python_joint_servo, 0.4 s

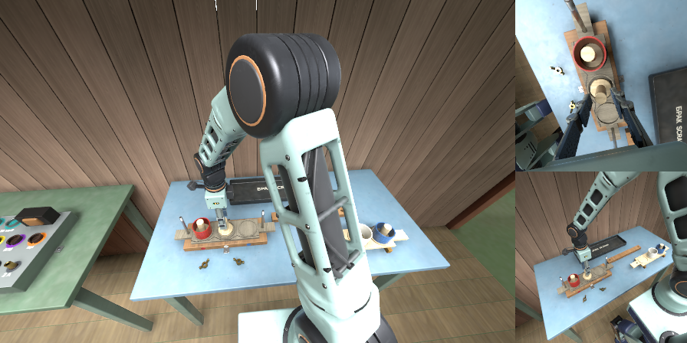R joints -26 27 6 114 -5 39 -56, 406 226 122, 0 -1 -100, 100 2 0, 44. Torso joints 375. Base. Camera 4 129 718, 74 -6 -67, -8 -100 0
arm.servo_j([-0.452, 0.476, 0.108, 1.994, -0.085, 0.680, -0.972])
arm.gripper.move(0.044)
torso.move(0.375)
base.move(0.000, 0.000, 0.000)

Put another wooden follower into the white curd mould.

arm.servo_j([-0.453, 0.478, 0.108, 1.997, -0.086, 0.673, -0.970])
arm.gripper.move(0.018)
